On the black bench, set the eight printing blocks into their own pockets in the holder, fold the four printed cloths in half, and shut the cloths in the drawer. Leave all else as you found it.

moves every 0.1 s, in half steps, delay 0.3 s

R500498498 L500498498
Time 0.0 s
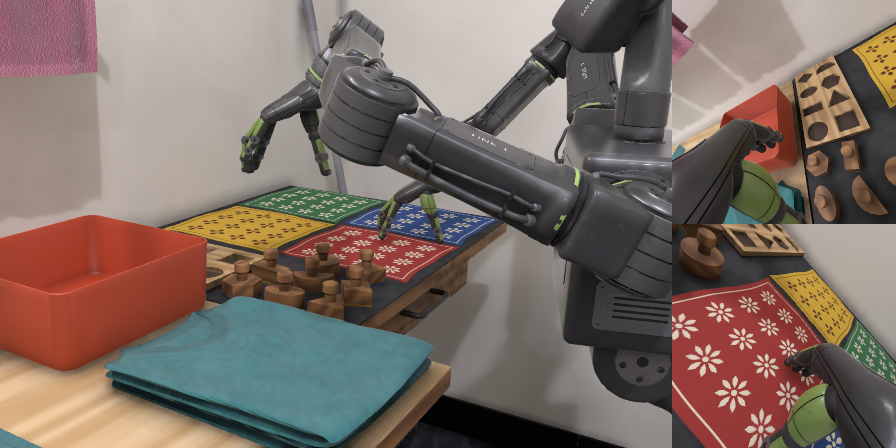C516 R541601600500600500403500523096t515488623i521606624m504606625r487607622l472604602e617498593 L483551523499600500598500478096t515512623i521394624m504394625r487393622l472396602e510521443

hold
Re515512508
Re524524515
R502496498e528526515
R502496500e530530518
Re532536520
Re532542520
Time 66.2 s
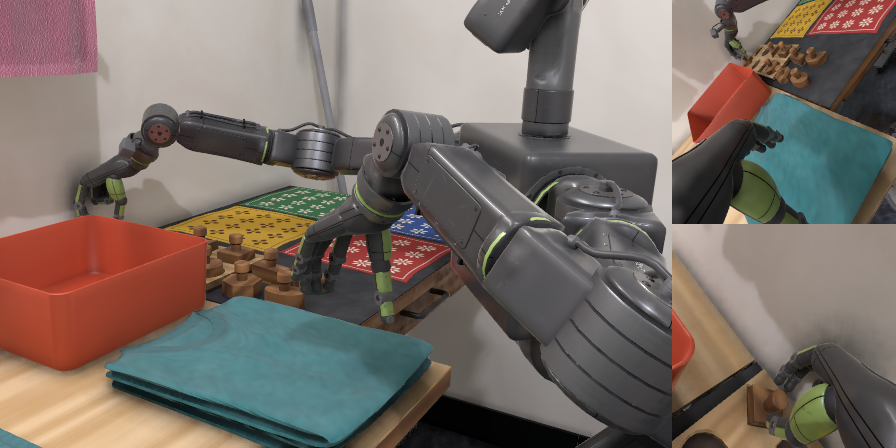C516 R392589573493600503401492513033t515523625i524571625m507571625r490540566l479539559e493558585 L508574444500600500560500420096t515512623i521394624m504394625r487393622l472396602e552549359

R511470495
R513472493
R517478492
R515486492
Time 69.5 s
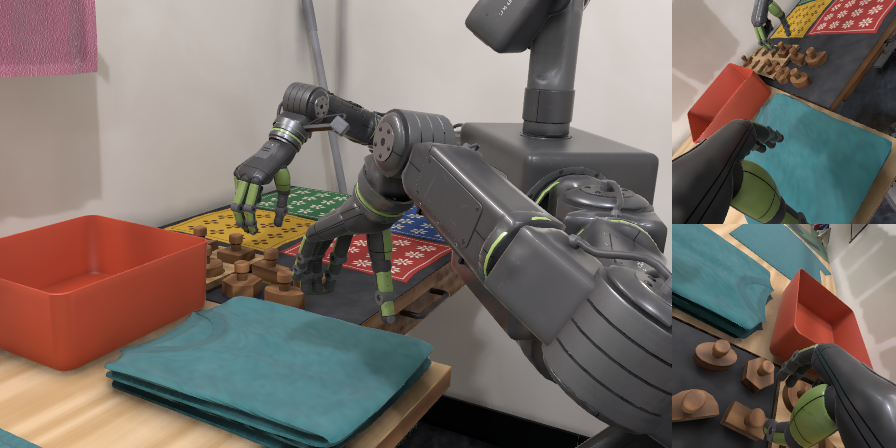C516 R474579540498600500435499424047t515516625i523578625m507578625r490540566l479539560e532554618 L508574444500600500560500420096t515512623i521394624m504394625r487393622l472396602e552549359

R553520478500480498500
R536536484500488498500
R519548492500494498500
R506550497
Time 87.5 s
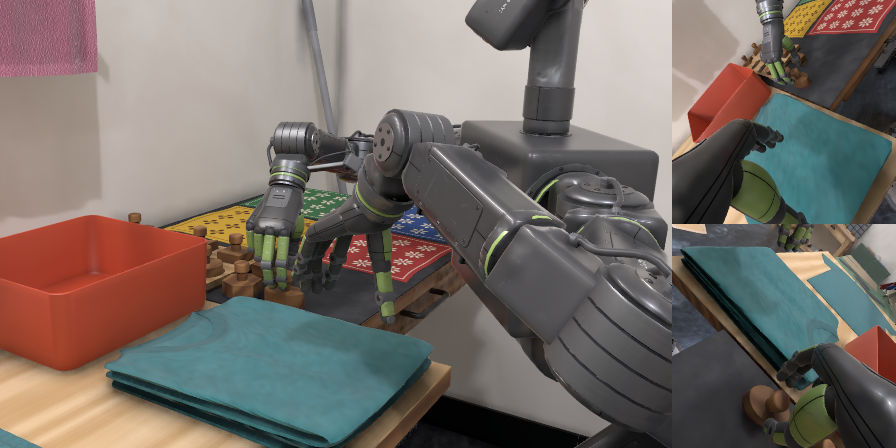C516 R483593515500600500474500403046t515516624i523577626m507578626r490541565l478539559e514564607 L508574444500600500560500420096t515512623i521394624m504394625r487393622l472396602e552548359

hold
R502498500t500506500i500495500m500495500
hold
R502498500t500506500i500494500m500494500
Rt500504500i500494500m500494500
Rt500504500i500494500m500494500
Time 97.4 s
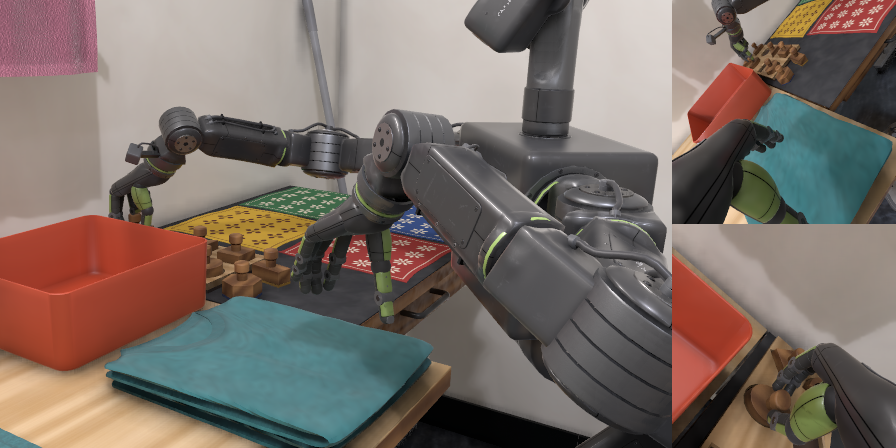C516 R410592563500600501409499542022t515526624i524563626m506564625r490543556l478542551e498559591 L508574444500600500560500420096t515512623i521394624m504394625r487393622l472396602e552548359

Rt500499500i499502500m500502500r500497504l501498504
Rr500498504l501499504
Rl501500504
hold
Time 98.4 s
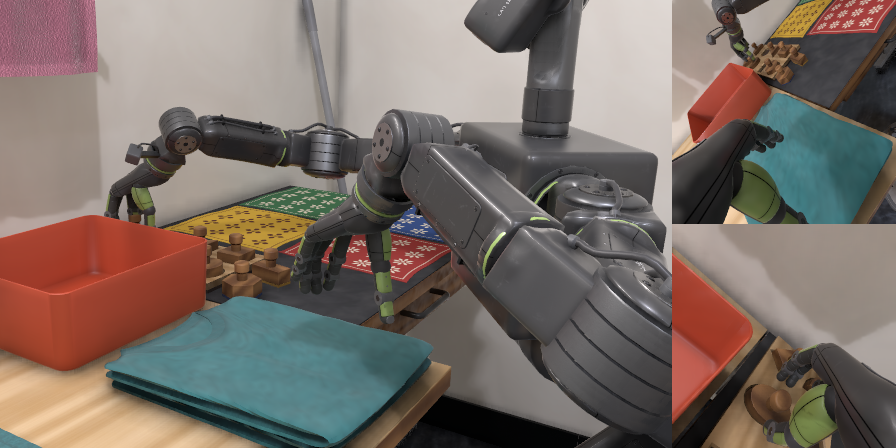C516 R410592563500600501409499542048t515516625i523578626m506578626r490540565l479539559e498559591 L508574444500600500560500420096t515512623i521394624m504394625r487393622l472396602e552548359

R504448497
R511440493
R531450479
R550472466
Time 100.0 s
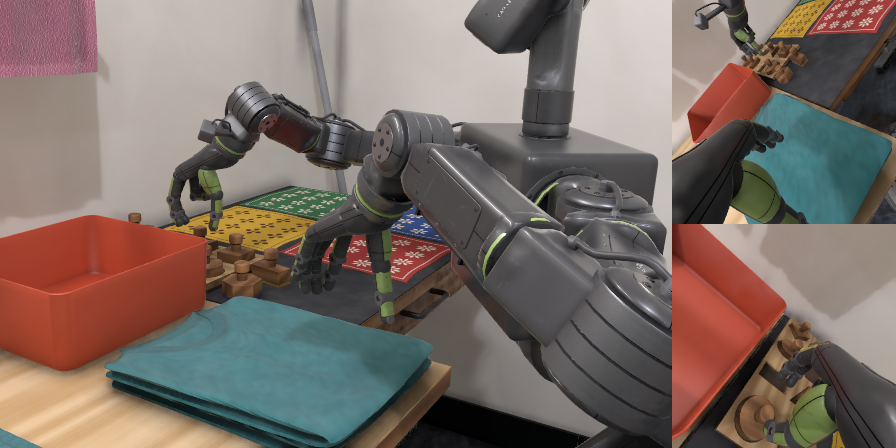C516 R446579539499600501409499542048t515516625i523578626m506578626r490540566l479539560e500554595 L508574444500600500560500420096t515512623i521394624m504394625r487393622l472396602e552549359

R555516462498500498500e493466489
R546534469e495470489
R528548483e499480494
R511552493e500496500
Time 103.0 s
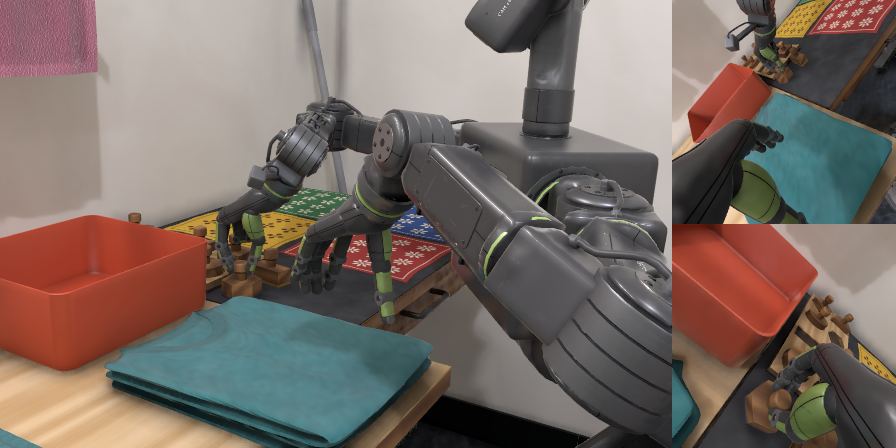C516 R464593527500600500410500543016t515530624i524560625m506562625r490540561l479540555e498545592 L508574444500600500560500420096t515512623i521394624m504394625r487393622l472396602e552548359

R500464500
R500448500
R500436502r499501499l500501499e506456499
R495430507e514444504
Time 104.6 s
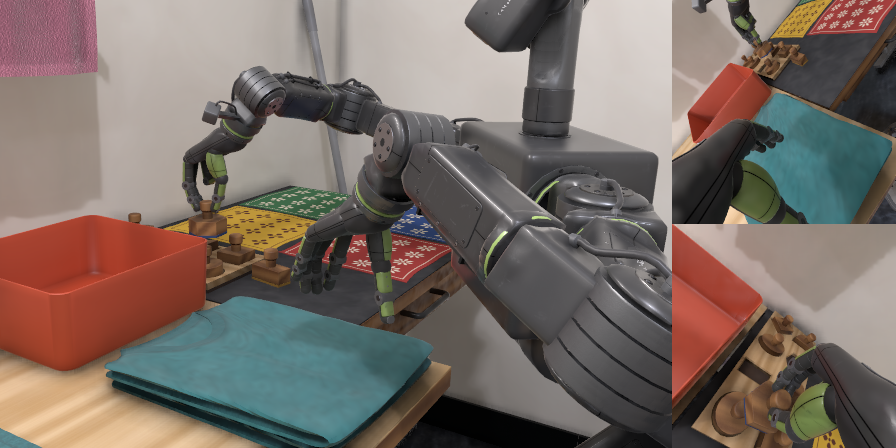C516 R445573550500600500413500549016t515529624i524560625m506562625r490543556l478542551e508538602 L508574444500600500560500420096t515512623i521394624m504394625r487393622l472396602e552548359

R455496557500504502500e500512502
R455498557500506500500e498508500
R455500557502506502500
R459512554502506502500
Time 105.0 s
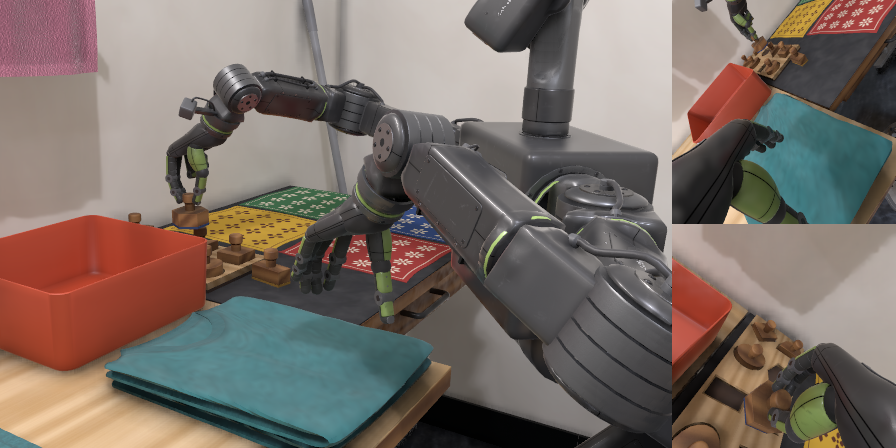C516 R435573563500600500415500553016t515529624i524560625m506562625r490543556l478542551e510539604 L508574444500600500560500420096t515512623i521394624m504394625r487393622l472396602e552548359

R464526548500506500500
R474536535
R485544520
R495540509
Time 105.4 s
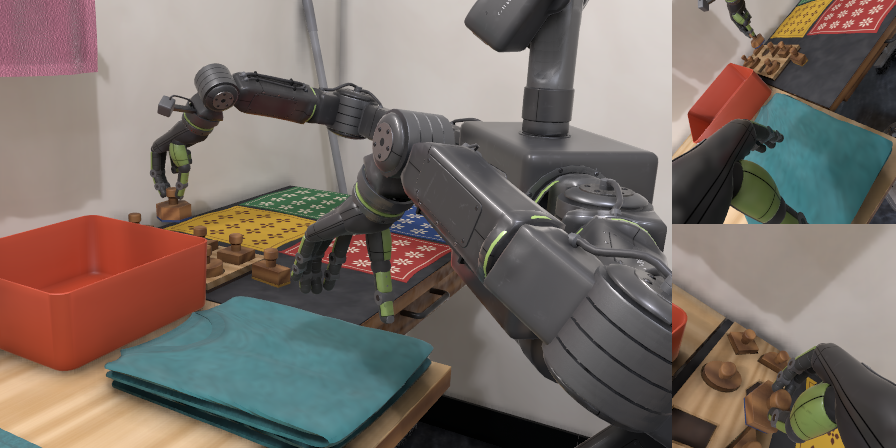C516 R425575575500600500417500556016t515529624i524560625m506562625r490543556l478542551e509541603 L508574444500600500560500420096t515512623i521394624m504394625r487393622l472396602e552548359

R500530504
R502512502
R500500500
hold
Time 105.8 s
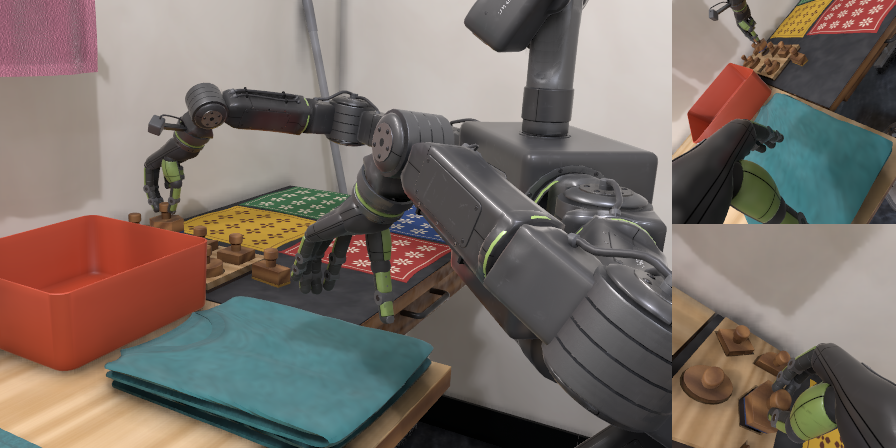C516 R420584581501600499418501557016t515529624i524560625m506562625r490543556l478542551e509544603 L508574444500600500560500420096t515512623i521394624m504394625r487393622l472396602e552548359

hold
R502498498
R502502498502500502500
R502506500502498502500
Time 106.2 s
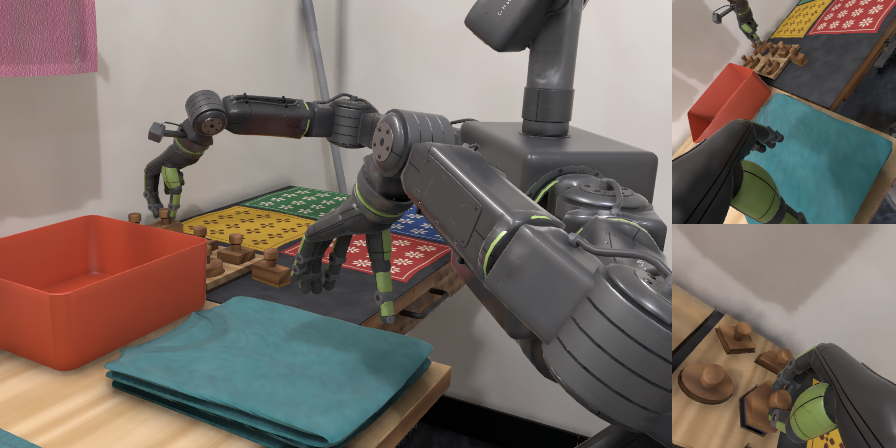C516 R420586581500600500418500557016t515529624i524560625m506562625r490543556l478542551e509545604 L508574444500600500560500420096t515512623i521394624m504394625r487393622l472396602e552548359

R502506500
R502504500
R502504500
R502506500
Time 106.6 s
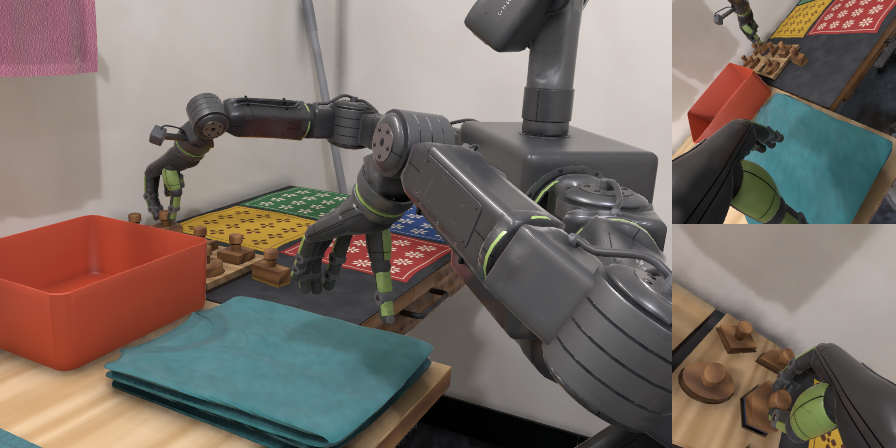C516 R420587581499600500418499557016t515529624i524560625m506562625r490543556l478542551e509546604 L508574444500600500560500420096t515512623i521394624m504394625r487393622l472396602e552548359

R502506498
R502506498
R502506500
R502508500
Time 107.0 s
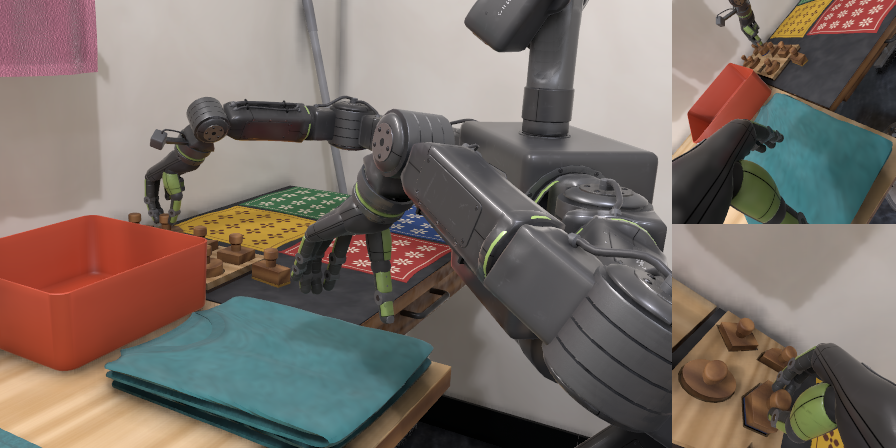C516 R420589581499600500418499557016t515529624i524560625m506562625r490543556l478542551e509546604 L508574444500600500560500420096t515512623i521394624m504394625r487393622l472396602e552548359

R502508500
R502506498
R500504498
R500506498
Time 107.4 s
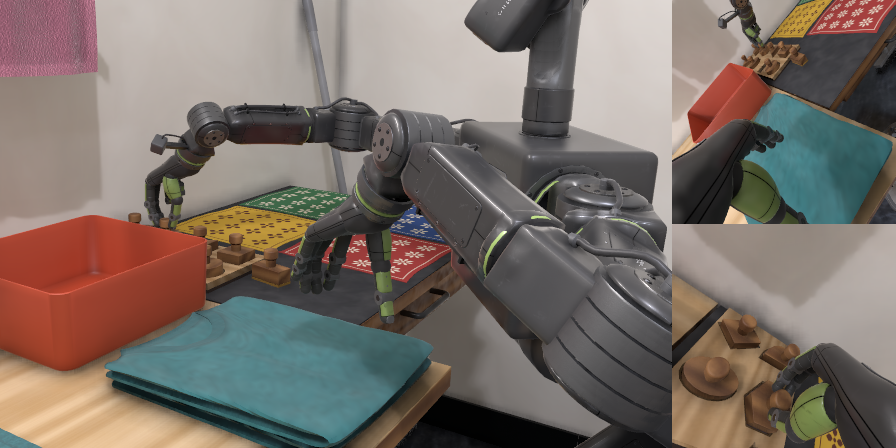C516 R420591581499600500418499557016t515529624i524560625m506562625r490543556l478542551e509547604 L508574444500600500560500420096t515512623i521394624m504394625r487393622l472396602e552548359

R502506500
R502498500
hold
hold
hold
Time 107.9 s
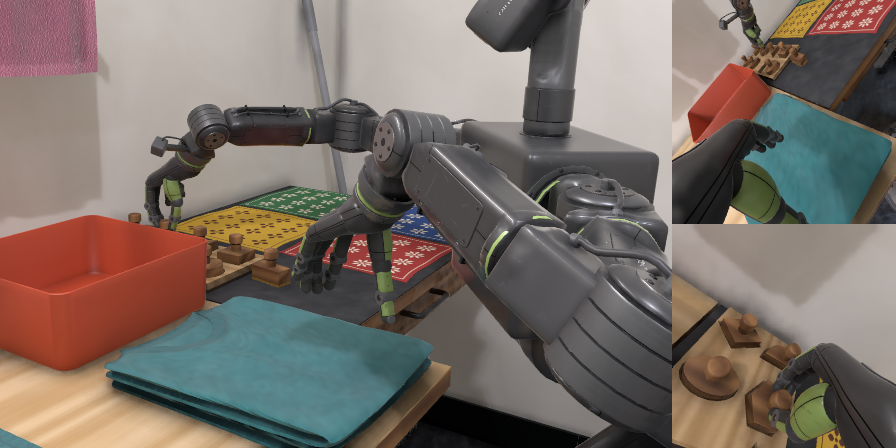C516 R420592581499600500418499557016t515530624i524560625m506562625r490543556l478542551e509547604 L508574444500600500560500420096t515512623i521394624m504394625r487393622l472396602e552548359

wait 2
Rt501511497i499494498m500494498
Rt500501500i500499500m500499500
Rt500498500i500502500m500502500
Rt500496500i500504500m500504500
Rt500491500i500512500m500511500r500499502l500499502
Rt500486500i500517500m500515500r500496503l500498504
Rt500491500i500512500m500511500r500499505l500499503
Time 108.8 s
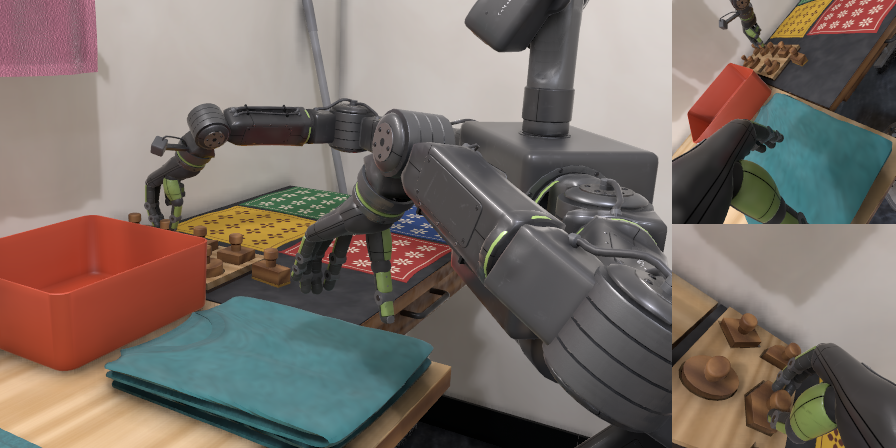C516 R420592581499600500418499557020t515527625i524561626m506563626r490543556l478542551e509547604 L508574444500600500560500420096t515512623i521394624m504394625r487393622l472396602e552548359

Rt500496500r500499503l501498503
Rr500500502l501498503
Rr500501504l501499503
Rr500501504
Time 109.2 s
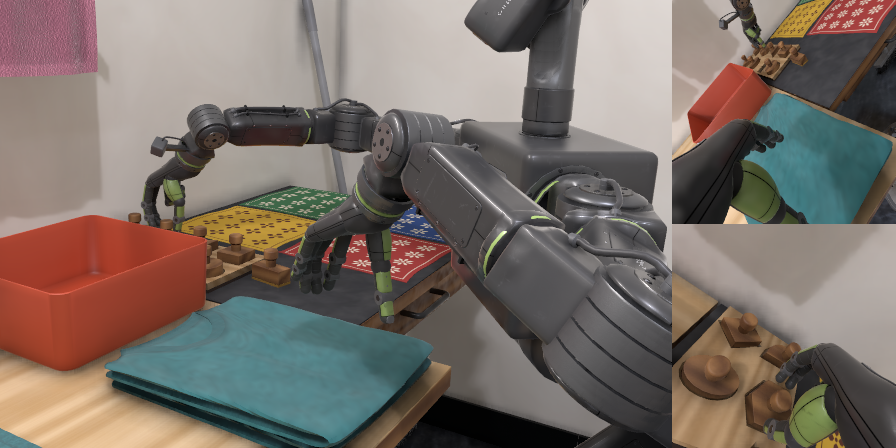C516 R420592581499600500418499557046t515516625i524577626m506577626r490540559l478540555e509547604 L508574444500600500560500420096t515512623i521394624m504394625r487393622l472396602e552548359

hold
Rr500500502l500500501
Rr500499501
hold
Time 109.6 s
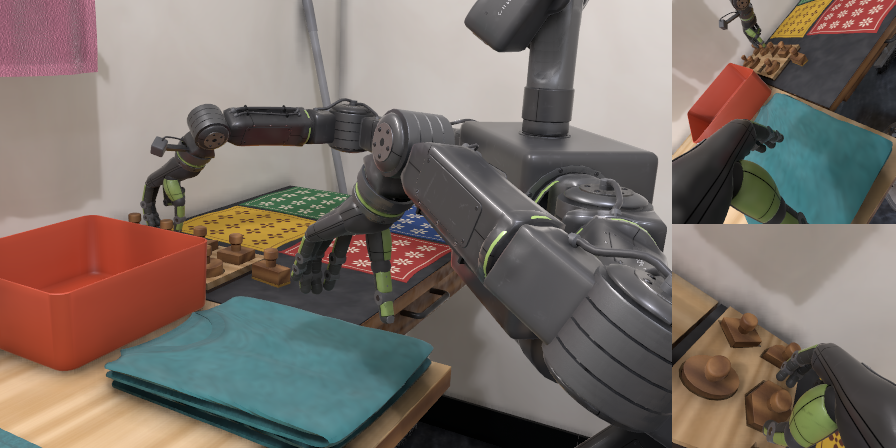C516 R420592581499600500418499557048t515515625i524578626m506578626r490541565l479539558e509547604 L508574444500600500560500420096t515512623i521394624m504394625r487393622l472396602e552548359

R500490498r500499501
R500474498
R502456498
R506444497
R513448493500494500500
R520462486500484500500
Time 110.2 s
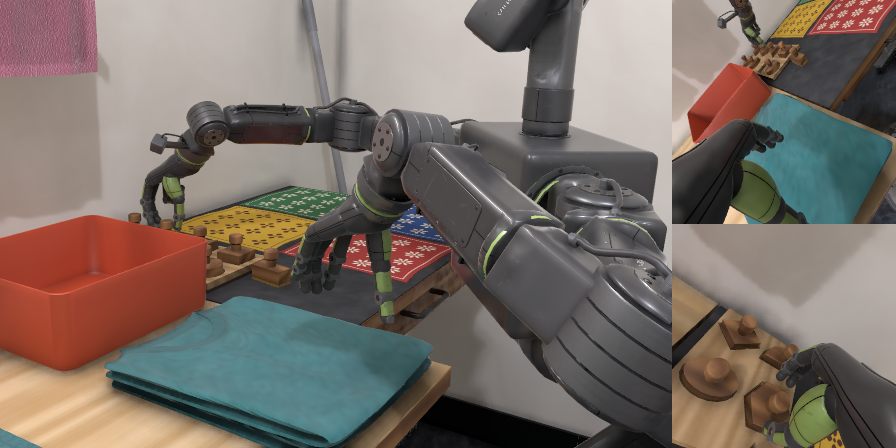C516 R420590581499600500418499557048t515515625i524578626m506578626r490540566l478538559e509547604 L508574444500600500560500420096t515512623i521394624m504394625r487393622l472396602e552548359

R528478481500476500500
R535490476500470500500
R540496473500468500500
R540498473500466500500
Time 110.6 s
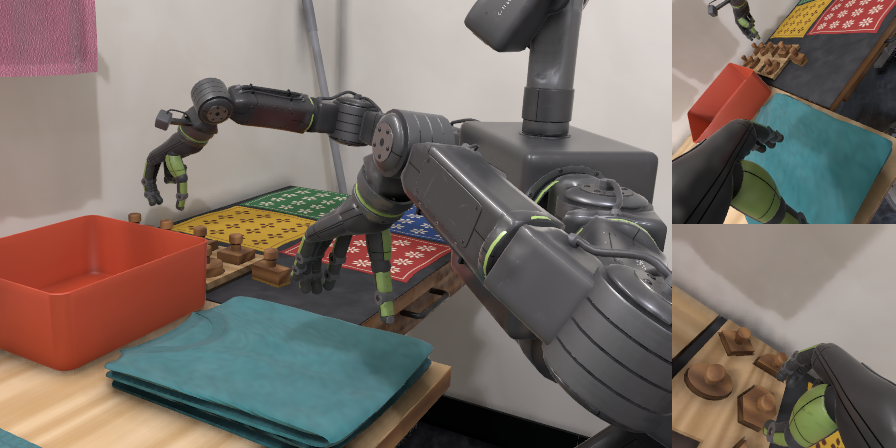C516 R423580580499600500415499552048t515515625i524578626m506578626r490540566l478538559e511544605 L508574444500600500560500420096t515512623i521394624m504394625r487393622l472396602e552548359

R542498471500466500500
R542498471500466500500
R542496471498466500500
R542498471498466500500
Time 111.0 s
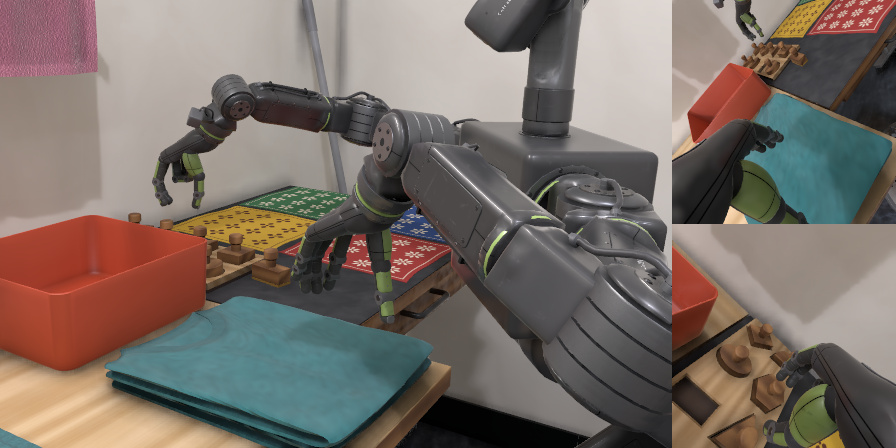C516 R430579574499600500405499530048t515515625i524578626m506578626r490540566l478538559e517545610 L508574444500600500560500420096t515512623i521394624m504394625r487393622l472396602e552548359

R542498471500466500500
R542498471500466500500
R542498471500466500500
R542498473500466498500
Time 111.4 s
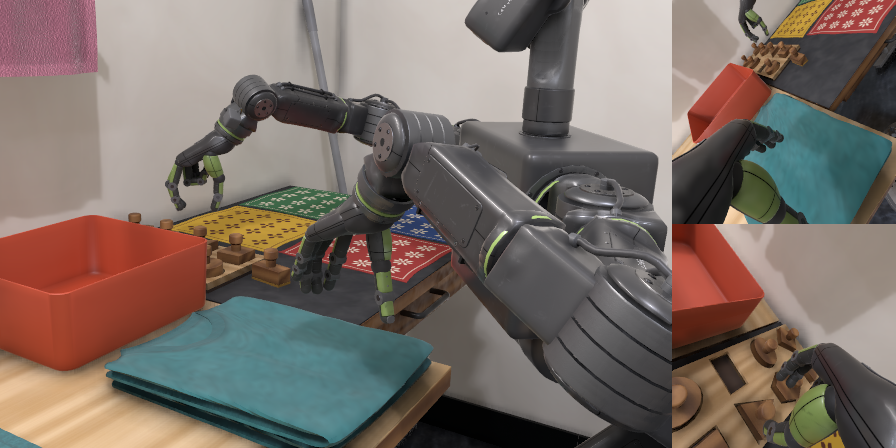C516 R440579568499600500400499505048t515515625i524578626m506578626r490540566l478538559e524547614 L508574444500600500560500420096t515512623i521394624m504394625r487393622l472396602e552548359

R542498471500466498500
R542498471498466500500
R540498471498466500500
R540498473500466500500
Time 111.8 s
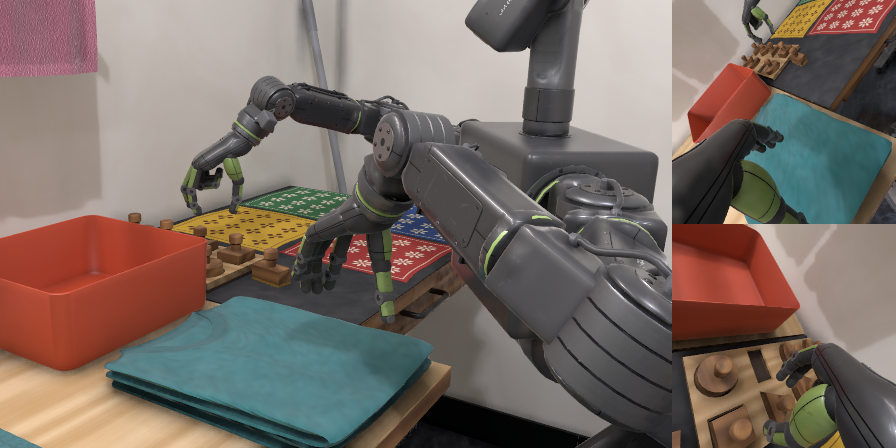C516 R449579562499600500402499478048t515515625i524578626m506578626r490540566l478538559e529547617 L508574444500600500560500420096t515512623i521394624m504394625r487393622l472396602e552548359

R540498471500466500500
R542498471500468500500
R542498471500466498500
R540498471500466498500
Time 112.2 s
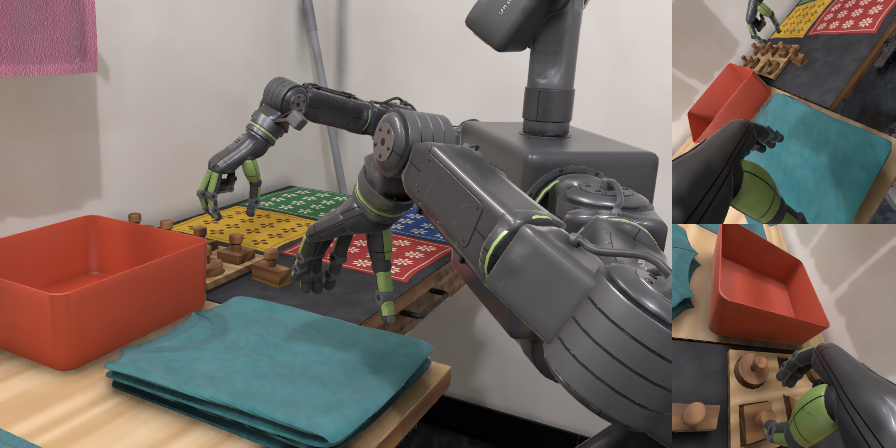C516 R458579555499600500411499454048t515515625i524578626m506578626r490540566l478538559e533548618 L508574444500600500560500420096t515512623i521394624m504394625r487393622l472396602e552548359

R535500474498466500500
R531502479498466500500
R526512483500472500500
R524530481500484500500
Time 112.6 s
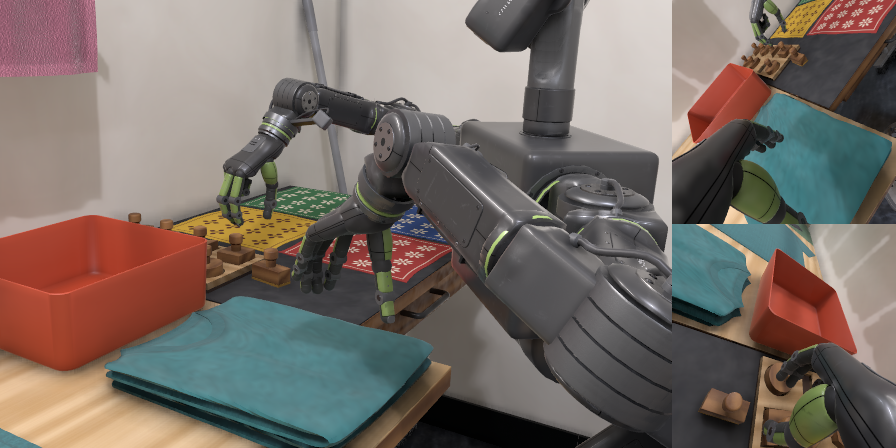C516 R467578549500600500426500433048t515515625i524578626m506578626r490540566l478538559e535548619 L508574444500600500560500420096t515512623i521394624m504394625r487393622l472396602e552548359

R520544484500492498500
R511550493
R502546498
R500536500
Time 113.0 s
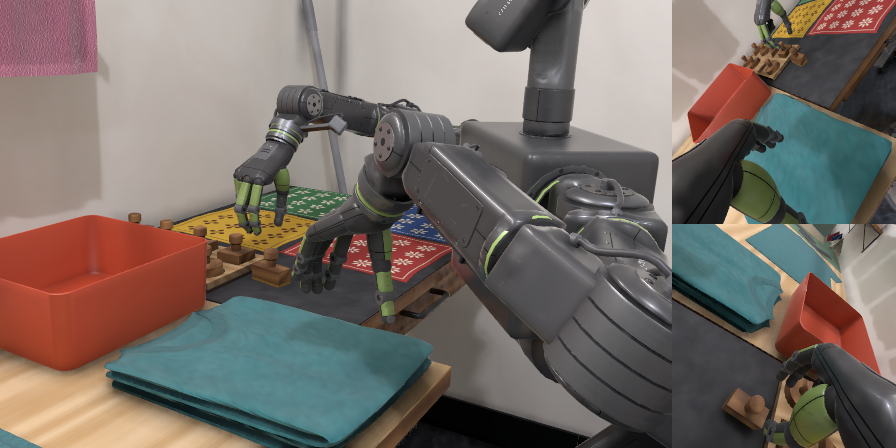C516 R473582545500600500441499419048t515515625i524578626m506578626r490540566l478538559e536549619 L508574444500600500560500420096t515512623i521394624m504394625r487393622l472396602e552548359

R500522500
R500510500
hold
hold
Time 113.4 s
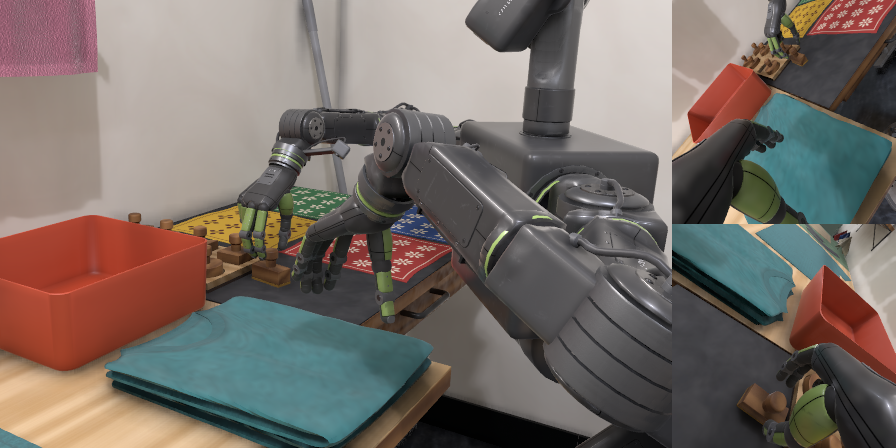C516 R474592544500600500443500418048t515515625i524578626m506578626r490540566l478538559e538551620 L508574444500600500560500420096t515512623i521394624m504394625r487393622l472396602e552548359

hold
hold
hold
R498498500
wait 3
Rt500506500i500494500m500494500
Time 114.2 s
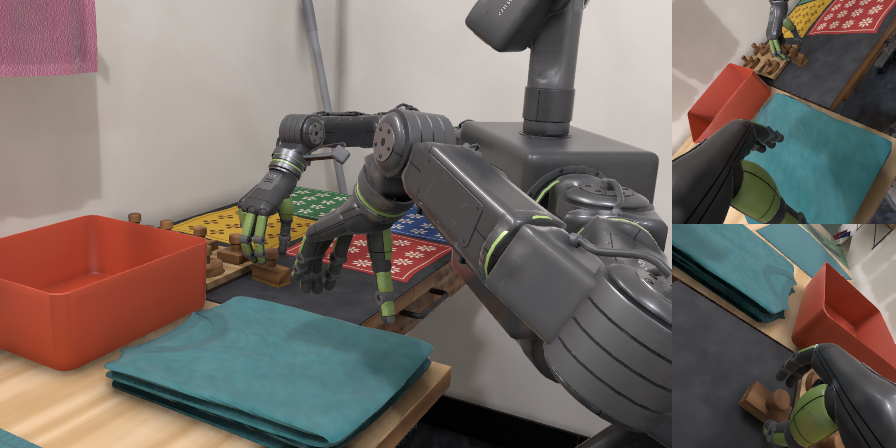C516 R474593544500600500442500418048t515515625i524578626m506578626r490540566l478538559e538551620 L508574444500600500560500420096t515512623i521394624m504394625r487393622l472396602e552548359

hold
Rt500505500i500494500m500494500
Rt500505500i500494500m500494500
Rt500505500i500494500m500494500
Rt500505500i500494500m500494500
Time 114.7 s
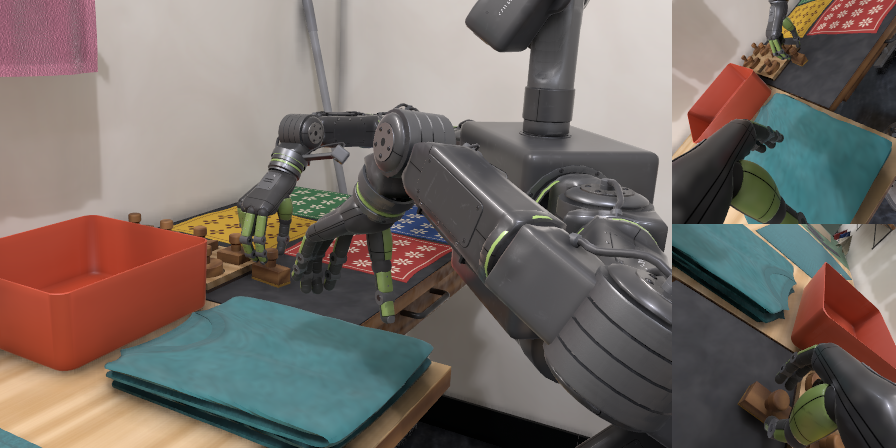C516 R474593544500600500442500418038t515520625i524572626m506573626r490540566l478538559e538551620 L508574444500600500560500420096t515512623i521394624m504394625r487393622l472396602e552548359

Rt500506500i500494500m500494500
Rt500506500i500494500m500494500
Rt500506500i500494500m500494500
Rt500501499i500498499m500494499
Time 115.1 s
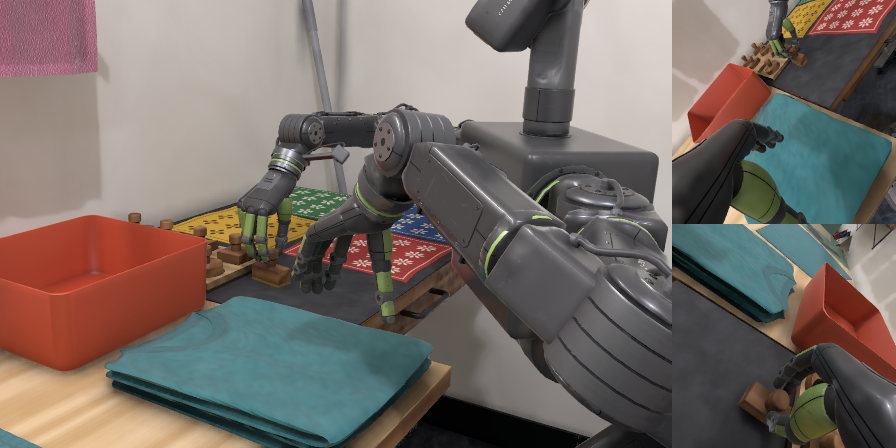C516 R474593544500600500442500418025t515525625i524565626m506566626r490540566l478538559e538551620 L508574444500600500560500420096t515512623i521394624m504394625r487393622l472396602e552548359

Rt501510497i499495498m500496498r500500499l501501500
Rt502519494i498492497m500494496r500500497l501501498
hold
Rr500500497l501500497
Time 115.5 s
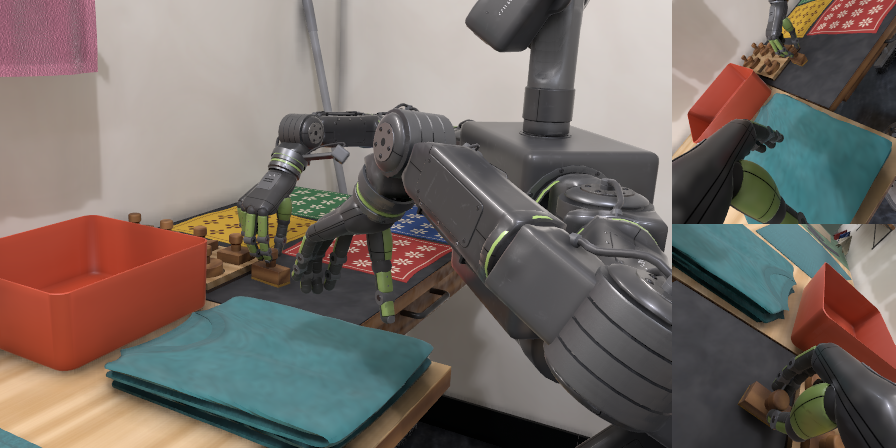C516 R474593544500600500442500418019t515527625i524561626m506560626r490540566l478538559e538551620 L508574444500600500560500420096t515512623i521394624m504394625r487393622l472396602e552548359

Ri499491497m500493497r500500497
Rr500500497l500500498
Ri498491497r500500497l500500498
Rt502518495m499492497r500500497l500500498
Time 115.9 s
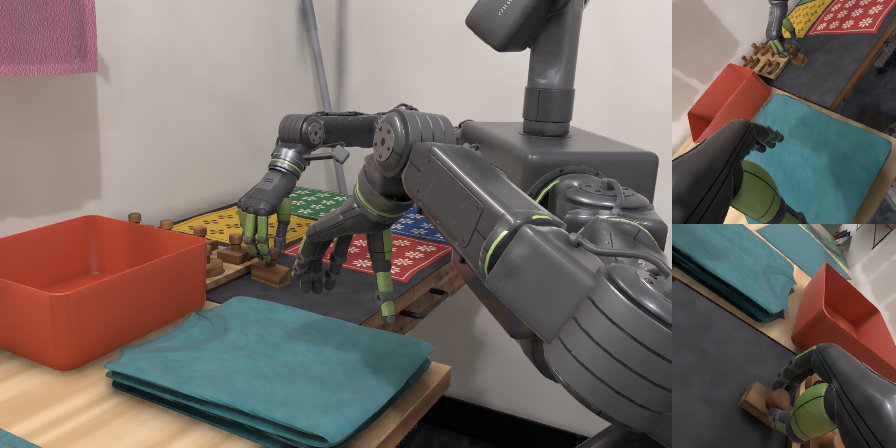C516 R474593544500600500442500418017t515529624i524561626m506561625r490540563l479539556e538551620 L508574444500600500560500420096t515512623i521394624m504394625r487393622l472396602e552548359

Rl500501498
R500490500t502519494r500501497l500501498
R500476498t503520494i498490497
R500458498l500501499e496486500 Le502500500
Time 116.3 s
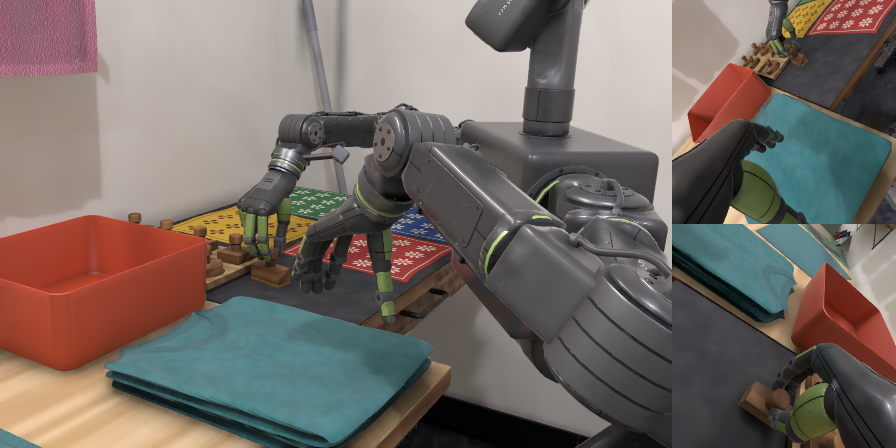C516 R474593544500600500442500418017t515529624i524561625m506561625r490540559l479539554e538551620 L508574444500600500560500420096t515512623i521394624m504394625r487393622l472396602e552548359

R500442500m500491496r499501499l500501499
R496434500i498489496
R492430501t502521493r500501499l500501499
R486442502500506500500t502522493i498488496r500502499
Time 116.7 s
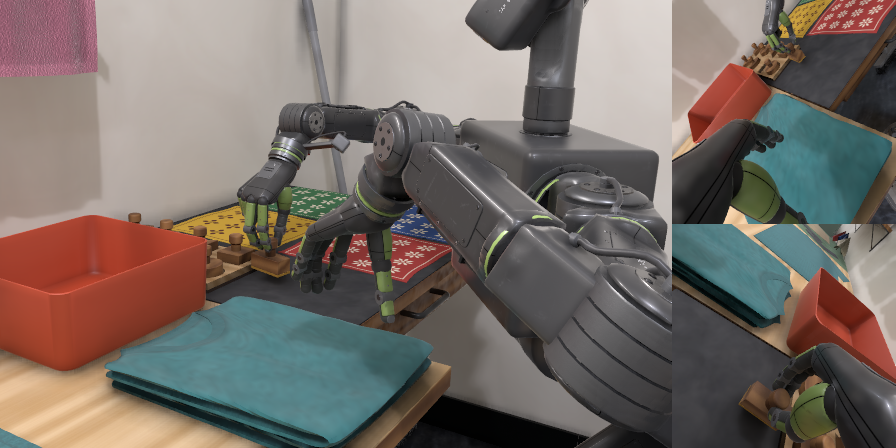C516 R474587544500600500442500418017t515530624i524562626m506561625r490541557l478541552e537550620 L508574444500600500560500420096t515512623i521394624m504394625r487393622l472396602e552548359

R479468504500520500500m499490496
R473488503500532500500
R467496504500536500500
R463498506500534500500
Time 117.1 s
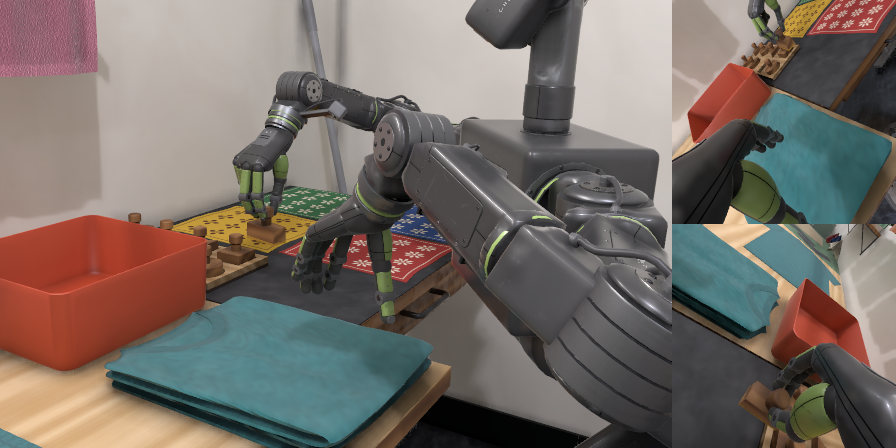C516 R472574544500600500439500421017t515530624i523562626m506561625r490543556l478542551e534547619 L508574444500600500560500420096t515512623i521394624m504394625r487393622l472396602e552548359

R461498507500534500500e481490490
R461498507502534500500e481490492
R463498506502534500500e477492489
R463500506500534500500e477494489
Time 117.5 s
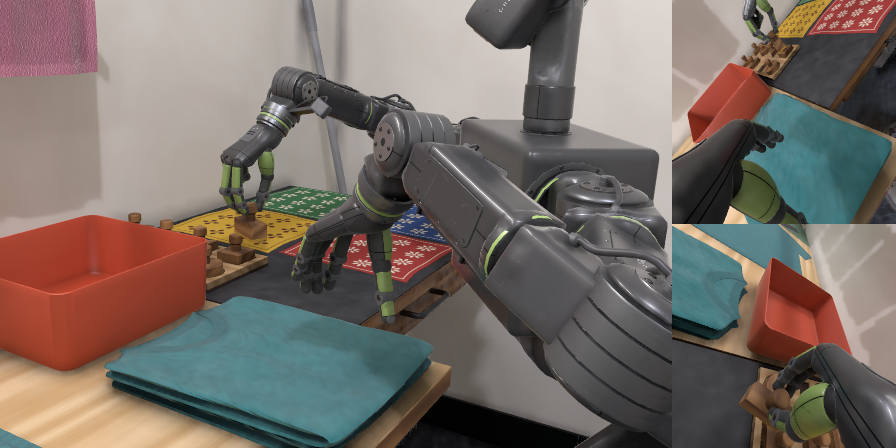C516 R464573546500600499421500439016t515530624i523562626m505561625r490543556l478542551e531547617 L508574444500600500560500420096t515512623i521394624m504394625r487393622l472396602e552548359

R461498505500536500500e473492487
R463500508500536500500
R463500506500534500500
R463498506502534500500
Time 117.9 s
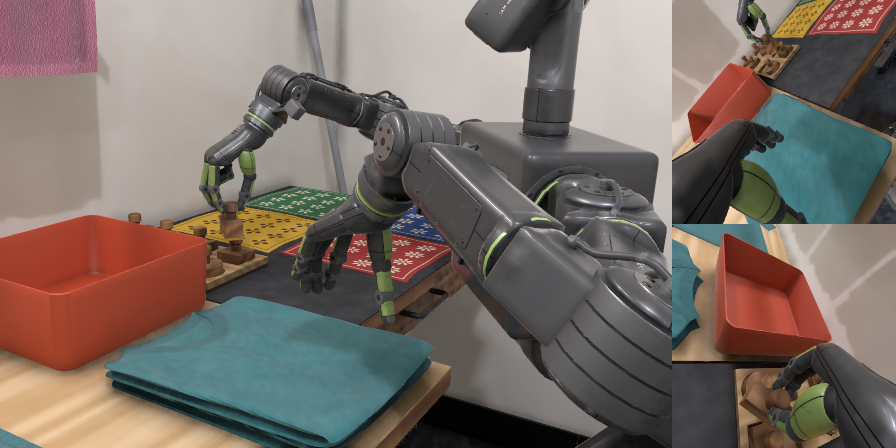C516 R456573547500600500407500462016t515530624i523562626m505561625r490543556l478542551e526545615 L508574444500600500560500420096t515512623i521394624m504394625r487393622l472396602e552549359

R463498506502534500500
R463498508500534502500
R463498508500534500500
R463498506500534500500
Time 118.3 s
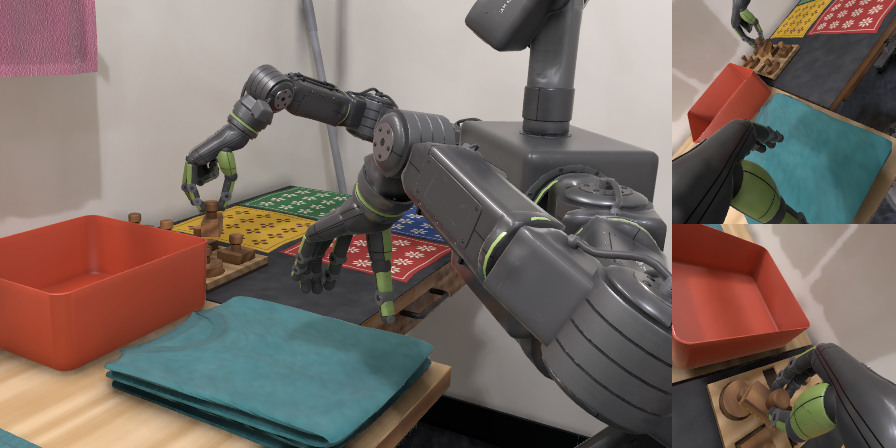C516 R447573549500600500401500488016t515530624i523562626m505561625r490543556l478542551e519543611 L508574444500600500560500420096t515512623i521394624m504394625r487393622l472396602e552549359

R463498506502534500500
R465500506502534500500e469486472
R471502505500534500500
R475508505500532500500
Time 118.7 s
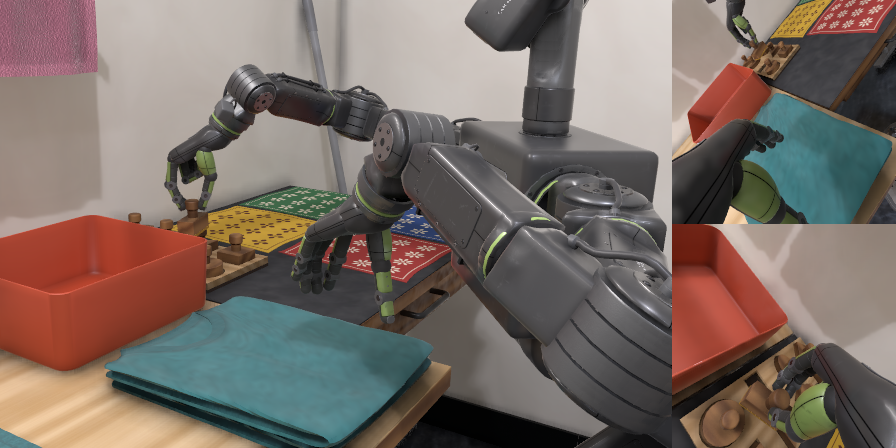C516 R439573550500600499401500515016t515530624i523562626m505561625r490543556l478542551e512542606 L508574444500600500560500420096t515512623i521394624m504394625r487393622l472396602e552548359

R471518507502524500500
R473530505500514500500
R481542504500506500500t501522493
R490542503
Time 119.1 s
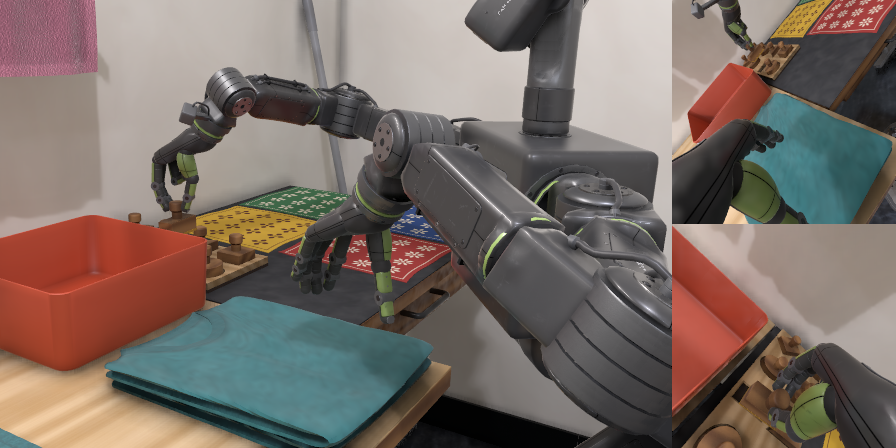C516 R432575552500600500408500538016t515530624i523562626m505561625r490543556l478542551e506540600 L508574444500600500560500420096t515512623i521394624m504394625r487393622l472396602e552549359

R494534501
R498522500500500502500
hold
hold
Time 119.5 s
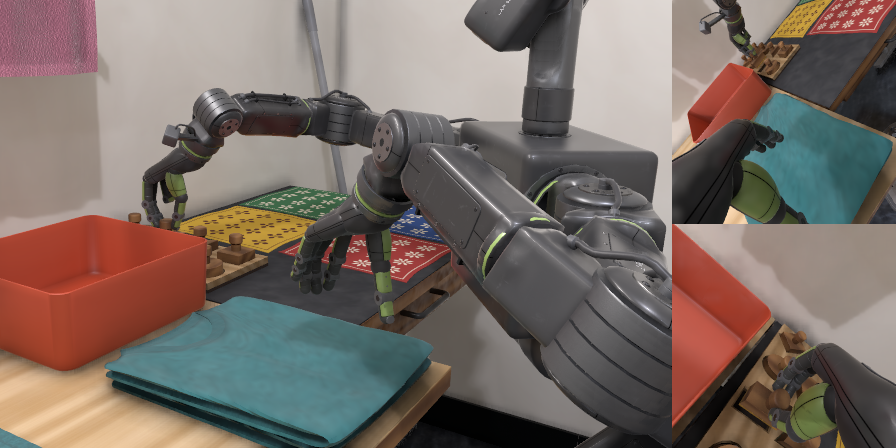C516 R428584552501600500409501542016t514530624i523562626m505561625r490543556l478542551e503543598 L508574444500600500560500420096t515512623i521394624m504394625r487393622l472396602e552549359

R502498500
R502498500
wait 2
R504496500
hold
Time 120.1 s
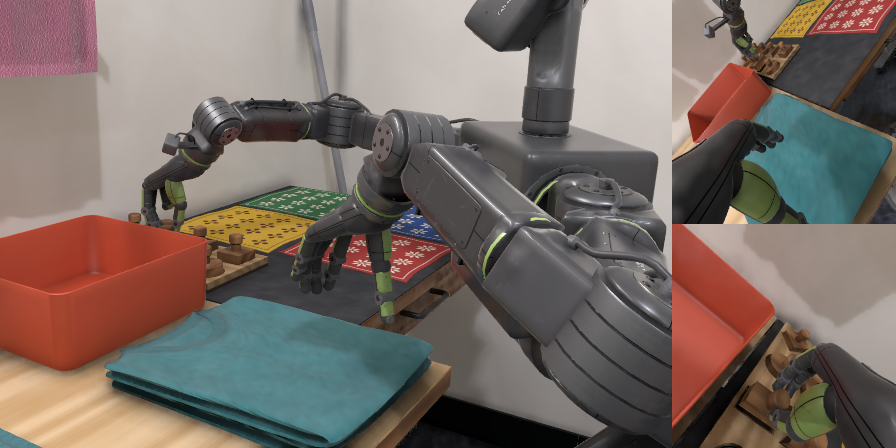C516 R427586552500600500409500542016t514530624i523562626m505561625r490543556l478542551e503544598 L508574444500600500560500420096t515512623i521394624m504394625r487393622l472396602e552549359

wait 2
R502500500500502502500
R504504500500504504500
R506506501500504504500
R504506500
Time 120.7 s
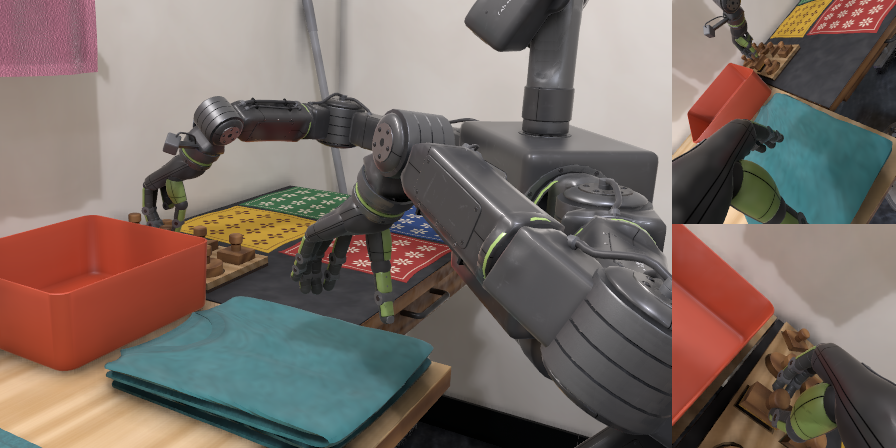C516 R428586552500600500409500543016t514530624i523562626m505561625r490543556l478542551e504544599 L508574444500600500560500420096t515512623i521394624m504394625r487393622l472396602e552549359

R502504500
R500506500
R500506500
R502508500
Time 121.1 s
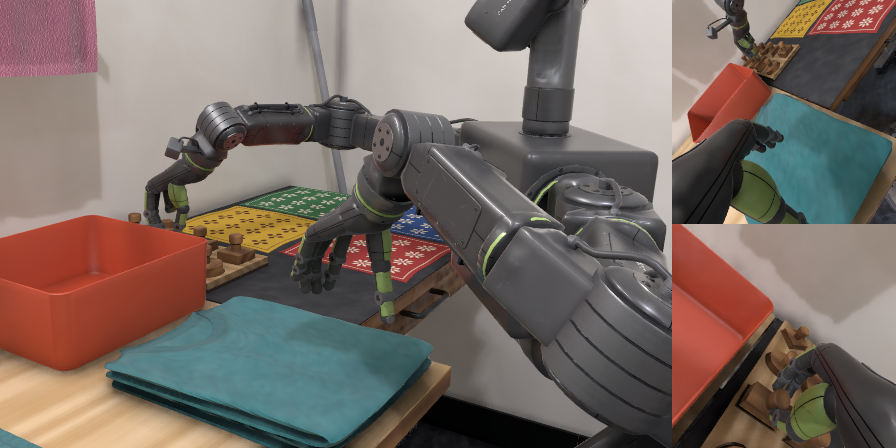C516 R428588552498600500410498544016t514530624i523562626m505561625r490543556l478542551e504545599 L508574444500600500560500420096t515512623i521394624m504394625r487393622l472396602e552549359

R502508500
R502508500
R502506500e498496498
R502506500
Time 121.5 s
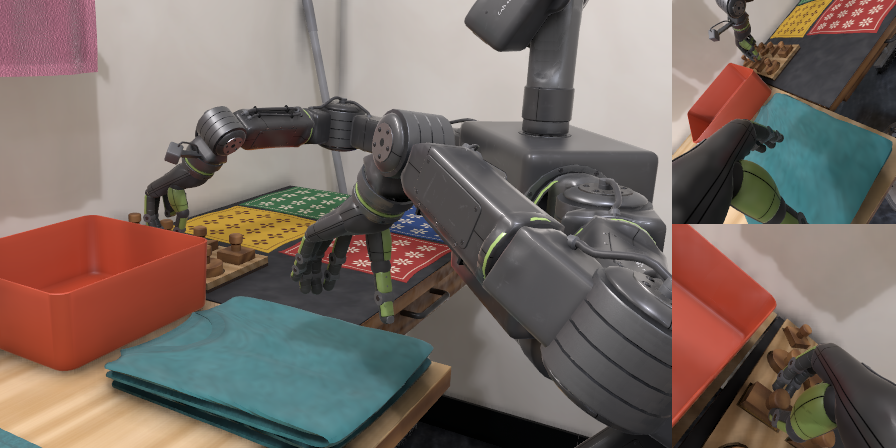C516 R428590552498600500410498544016t514530624i523562626m505561625r490543556l478542551e504546599 L508574444500600500560500420096t515512623i521394624m504394625r487393622l472396602e552549359

R502506500
R502506500
R502508500
R500498500
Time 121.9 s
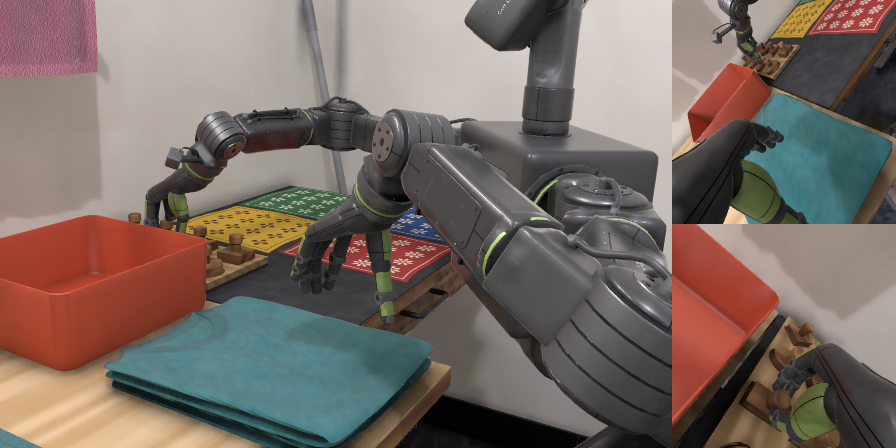C516 R428592552497600500410498544016t514530624i523561626m505561625r490543556l478542551e504546599 L508574444500600500560500420096t515512623i521394624m504394625r487393622l472396602e552548359

hold
hold
hold
hold
